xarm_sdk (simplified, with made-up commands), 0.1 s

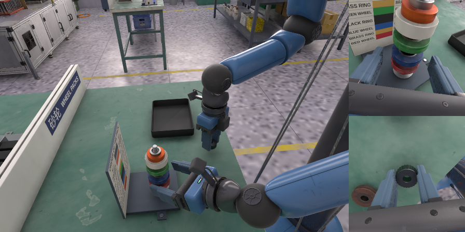R 312 -207 40, 0 0 -100, -95 -32 0, 35. L 505 -133 80, 40 -85 -34, -90 -43 0, 77. Camera 634 171 531, -36 -70 -62, -87 49 -4
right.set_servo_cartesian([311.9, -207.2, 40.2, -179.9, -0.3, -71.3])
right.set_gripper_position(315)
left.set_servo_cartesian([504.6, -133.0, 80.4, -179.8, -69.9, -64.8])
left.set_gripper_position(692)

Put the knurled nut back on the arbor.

right.set_servo_cartesian([327.3, -203.5, 76.0, -179.9, -0.3, -64.8])
right.set_gripper_position(0)
left.set_servo_cartesian([486.8, -96.1, 86.1, -179.7, -70.0, -64.7])
left.set_gripper_position(719)
